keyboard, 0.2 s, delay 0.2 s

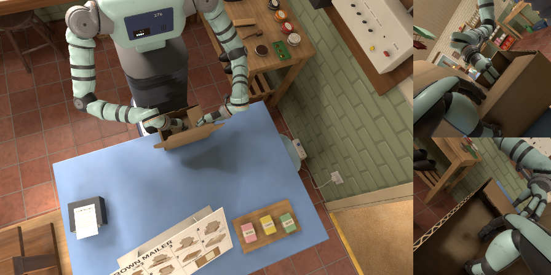R -44 1155 463, 4 99 -10, 96 -1 27, 44, tips 12 11 105, 18 67 105, 3 68 105. L 77 1113 467, -31 92 -25, 86 38 33, 48, tips 13 -7 104, 18 -68 105, 3 -67 105. Base. Camera 2031, 8 93 35, 100 -8 0

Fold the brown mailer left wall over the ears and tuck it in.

R> x1 L> d2 f9 w2 k2 q1 l8 x13 thumb 0 -6 0 index 0 5 0 middle 0 5 0
